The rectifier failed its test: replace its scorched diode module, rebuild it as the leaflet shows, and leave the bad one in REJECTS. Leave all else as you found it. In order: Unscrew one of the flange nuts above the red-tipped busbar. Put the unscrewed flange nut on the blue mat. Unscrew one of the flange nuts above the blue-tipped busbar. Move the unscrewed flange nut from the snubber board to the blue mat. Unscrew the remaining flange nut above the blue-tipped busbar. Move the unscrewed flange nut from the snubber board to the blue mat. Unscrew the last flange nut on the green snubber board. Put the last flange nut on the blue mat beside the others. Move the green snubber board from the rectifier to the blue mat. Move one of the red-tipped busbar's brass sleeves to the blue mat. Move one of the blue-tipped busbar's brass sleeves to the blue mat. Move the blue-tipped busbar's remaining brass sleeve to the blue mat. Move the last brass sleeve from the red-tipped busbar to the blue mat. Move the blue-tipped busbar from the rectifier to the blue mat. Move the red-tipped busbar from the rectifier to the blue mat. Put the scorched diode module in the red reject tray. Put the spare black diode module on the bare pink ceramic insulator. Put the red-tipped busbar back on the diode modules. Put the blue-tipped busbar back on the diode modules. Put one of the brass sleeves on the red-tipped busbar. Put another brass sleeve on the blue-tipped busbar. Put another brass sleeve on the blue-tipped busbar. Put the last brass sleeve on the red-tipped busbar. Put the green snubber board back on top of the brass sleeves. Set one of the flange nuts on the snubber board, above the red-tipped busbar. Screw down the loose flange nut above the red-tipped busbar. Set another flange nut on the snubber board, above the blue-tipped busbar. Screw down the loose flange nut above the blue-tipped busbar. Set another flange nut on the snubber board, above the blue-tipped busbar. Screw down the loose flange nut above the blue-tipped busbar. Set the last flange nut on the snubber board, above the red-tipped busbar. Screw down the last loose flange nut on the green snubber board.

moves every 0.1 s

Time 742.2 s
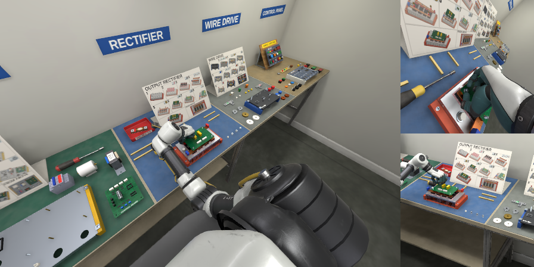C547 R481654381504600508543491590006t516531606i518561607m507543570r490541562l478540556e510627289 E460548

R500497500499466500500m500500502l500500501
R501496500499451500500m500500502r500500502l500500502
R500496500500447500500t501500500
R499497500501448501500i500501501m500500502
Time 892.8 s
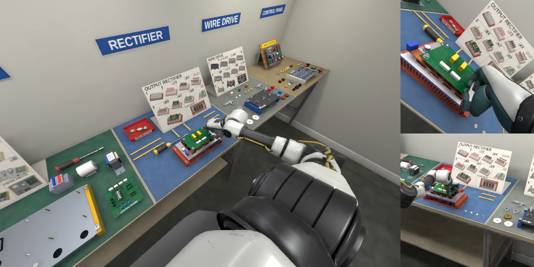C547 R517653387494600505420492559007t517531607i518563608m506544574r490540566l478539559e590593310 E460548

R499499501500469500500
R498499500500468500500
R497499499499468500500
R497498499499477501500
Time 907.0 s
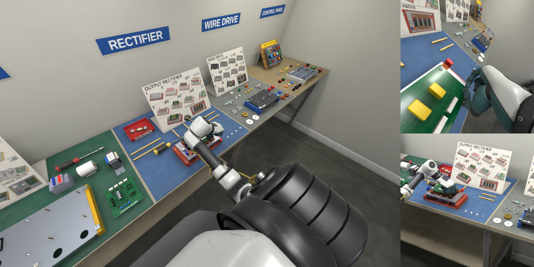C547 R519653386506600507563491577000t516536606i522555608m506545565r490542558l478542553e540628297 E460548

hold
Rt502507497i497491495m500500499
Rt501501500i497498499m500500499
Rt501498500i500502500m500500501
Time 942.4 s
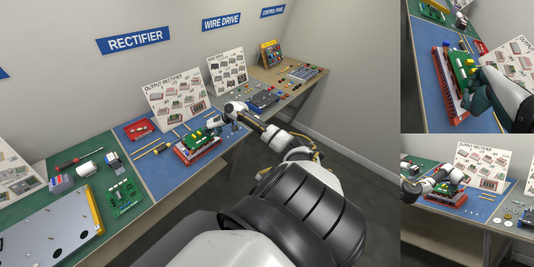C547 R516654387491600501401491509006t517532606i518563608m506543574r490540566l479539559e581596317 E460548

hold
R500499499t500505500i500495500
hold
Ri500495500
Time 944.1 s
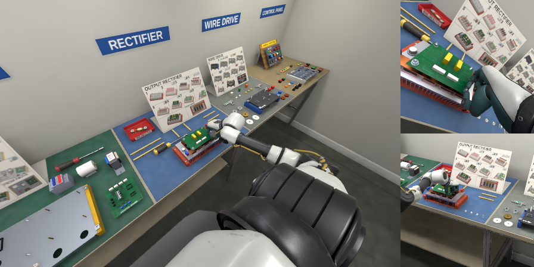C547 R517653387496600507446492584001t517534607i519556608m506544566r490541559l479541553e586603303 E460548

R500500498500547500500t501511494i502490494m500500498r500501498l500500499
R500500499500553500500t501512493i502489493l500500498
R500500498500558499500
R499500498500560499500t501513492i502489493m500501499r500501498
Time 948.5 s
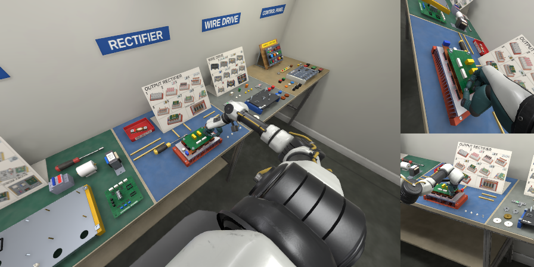C547 R516654387491600501401491509001t518534606i518557608m506544572r490540564l479539558e581596317 E460548

R500498499500506500500t501513494i503488493m500500497r500500497
R501498499500518499500m500500497r500500497l501500498
R501499499500528499500t501512494m500500497r500500497l500500498
R501499499500532500500i503487492m500500497r500500497l500500498
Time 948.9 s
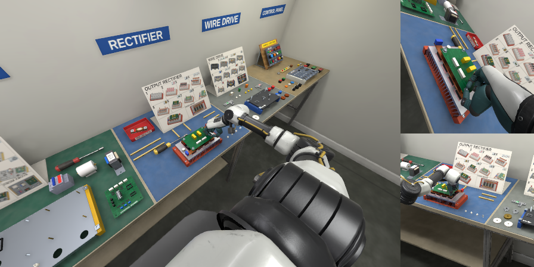C547 R517654387493600503405492531000t518535606i518557609m506544569r490540561l479540555e586593314 E460548

R501499499500532501500
R500499499500531500500m500500497r500501497l500501498
R500499499501532500500
R500498499501532500500m500500497r500501498l500501498
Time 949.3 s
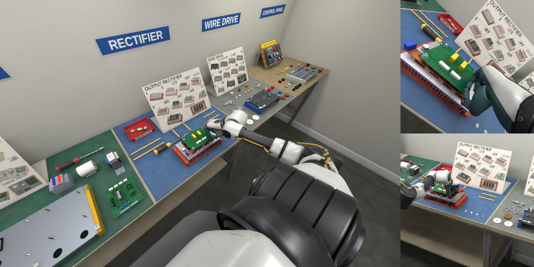C547 R517654387494600506429492570000t518536606i518557608m506544565r490541558l478541553e589597307 E460548

R501499498500537500500
R501499499500542500500
R501499499500548500500m500501499r500501499l500501499
R501499498500554499500
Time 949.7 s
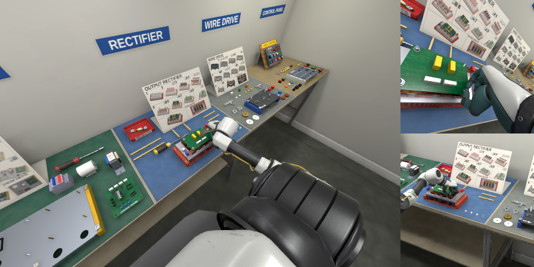C547 R518654387498600508479491597000t519536606i518557609m506544563r490541557l478541552e576615298 E460548

R500499498500559499500
R500499498500560499500
R499499498500551499500
R499498498500528499500
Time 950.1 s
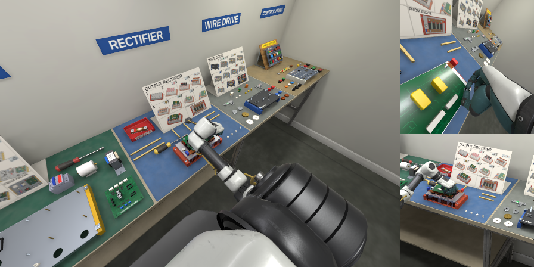C547 R519654387504600507557492582000t518535606i518556609m506545563r490542556l478542551e544628296 E460548

R500498499500509499500
hold
R500499499
Rt501507496i502492495r500501500
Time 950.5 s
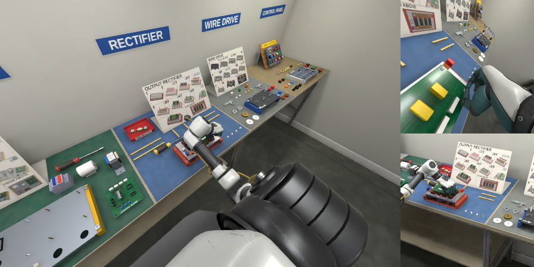C547 R518654387506600507563491577000t518535606i518556609m506545563r490542556l478542551e540628297 E460548

Rt500501499i500499499r500501500
Rt500498500i500502500r500499500
Rt500496500i499504500r500499500
Rt500495501i499505500
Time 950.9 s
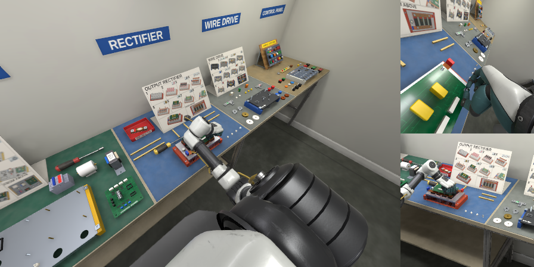C547 R518654386506600507563491577003t518534606i518558608m506545563r490542556l478542551e540628297 E460548

hold
hold
Rt500497500
R499498498500491500500t500496500
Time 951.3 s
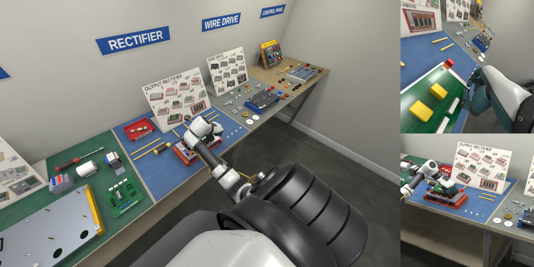C547 R518654387506600506563491577006t518532606i518562608m506545563r490542556l478542551e540628297 E460548

R499497499500469500500
R500496500500449500500t500496500
R500496500501441501500t500497500
R499496500500440501500t500501500i500501500m500499502r500500501l500499501
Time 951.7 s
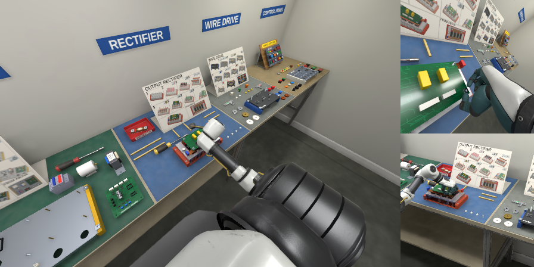C547 R519653388502600508508492599010t518528606i518562608m506545563r490542556l478542551e564623296 E460548

R498497499500446501500t500503500m500499506r500498503
R497497500500451501500m500498507r500499506l501498505
R496497500500458501500m500499507l501499503
R497498500500464501500m500500505r500500503l501499505
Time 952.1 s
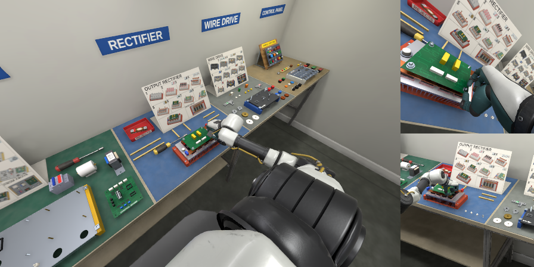C547 R517653387496600507442492581007t518531606i518563608m506543570r491540562l479540555e586602304 E460548

R497499500499466501500m500501504r500500502l500499504
R498498500499468501500m500500502r500500502l500499504
R498497501500468501500i500499499m500500501r500500502l500500502
R499499500500468501500r500500502
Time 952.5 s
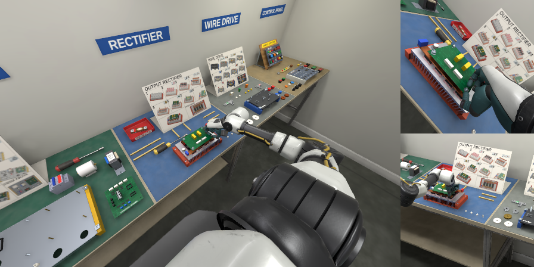C547 R517654387494600504412493546007t518531606i518563608m507543574r491540564l478539559e588593312 E460548

R498499500500468501500
R497498499500471501500
R497498499500482501500
R498498499500493500500
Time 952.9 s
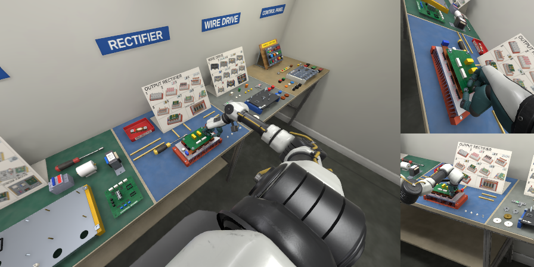C547 R517654387491600501401491510007t518531606i518562608m507543574r491540565l479539559e581596317 E460548

hold
Rm500500501
R500499499t500505500i501495500
hold
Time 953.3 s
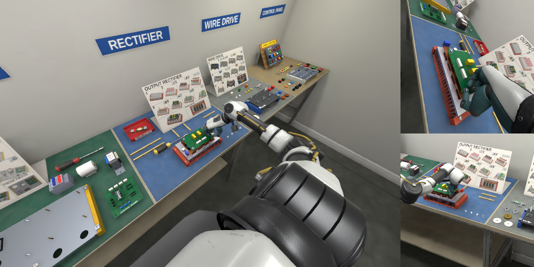C547 R516654387491600501401491509005t518532606i518561608m507543574r491540565l479539559e580596317 E460548

Ri500495500
Rt499498500i500495500
Rt500500499i500498499
Rt500506496i501494496m500500497r499500498l500500498
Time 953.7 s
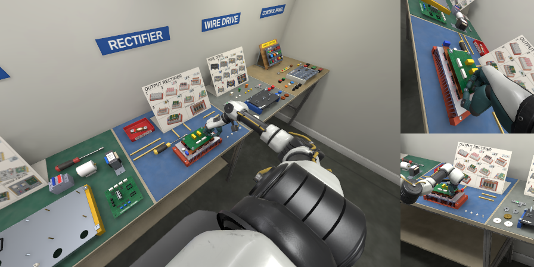C547 R516654387491600501401491509002t518533606i518557608m507543574r491540565l479539559e580596317 E460548

Rt501511494i502491493r500500497l501500497
Rt501512494i502491494m500500497r500500497
R500498499500503500500t501512494i502489495m500500497r500500497l501501497
R500499499500515500500m500500497r500500497
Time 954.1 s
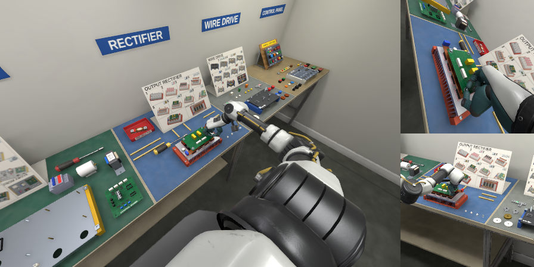C547 R517654387491600501401491510000t517534606i519556607m507543571r490540562l479540556e581596317 E460548

R501499499500526499500t502512494i502489494m500500497r500500497l500500498
R501500499500531499500m500500497r500500497l500500498
R501500499500532500500
R500500498501532501500m500500497r500501498l500501498
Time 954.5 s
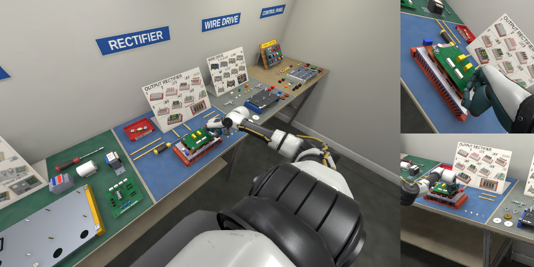C547 R517654388493600504413492549000t518535606i519556607m507543567r490540558l479540553e588593312 E460548

R500500498501532500500
R500500498501532500500
R500500498500536500500m500501498r499501499l500501499
R500500498500541500500
